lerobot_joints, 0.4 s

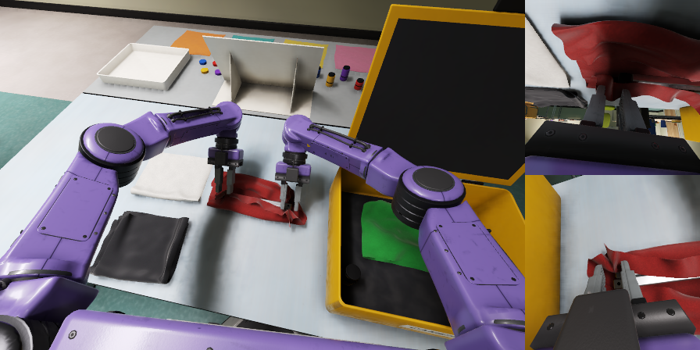R joints 78 8 80 53 -12 -132 -79, 450 -39 44, -70 1 -72, 9 99 -7, 28. L joints 90 14 55 51 0 -128 -114, 486 160 44, -70 1 -72, -10 -99 9, 25. Torso joints 677. Base. Head 6 54. Camera 123 7 643, 58 6 -81, 10 -100 0
{"right_j1.pos": 78.4, "right_j2.pos": 7.6, "right_j3.pos": 79.8, "right_j4.pos": 53.2, "right_j5.pos": -12.1, "right_j6.pos": -131.7, "right_j7.pos": -78.7, "right_grip.pos": 30, "left_j1.pos": 89.6, "left_j2.pos": 14.2, "left_j3.pos": 55.3, "left_j4.pos": 51.0, "left_j5.pos": 0.4, "left_j6.pos": -128.0, "left_j7.pos": -113.7, "left_grip.pos": 26, "t1.pos": 677.1, "forward.pos": 0.0, "left.pos": 0.0, "turn_left.pos": 0.0, "pan.pos": 5.7, "tilt.pos": 54.4}

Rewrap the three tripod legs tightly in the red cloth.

{"right_j1.pos": 78.6, "right_j2.pos": 9.4, "right_j3.pos": 79.5, "right_j4.pos": 54.6, "right_j5.pos": -12.3, "right_j6.pos": -131.6, "right_j7.pos": -79.2, "right_grip.pos": 49, "left_j1.pos": 89.7, "left_j2.pos": 15.1, "left_j3.pos": 55.1, "left_j4.pos": 50.9, "left_j5.pos": 0.2, "left_j6.pos": -128.4, "left_j7.pos": -114.4, "left_grip.pos": 42, "t1.pos": 677.1, "forward.pos": 0.0, "left.pos": 0.0, "turn_left.pos": 0.0, "pan.pos": 5.7, "tilt.pos": 54.5}
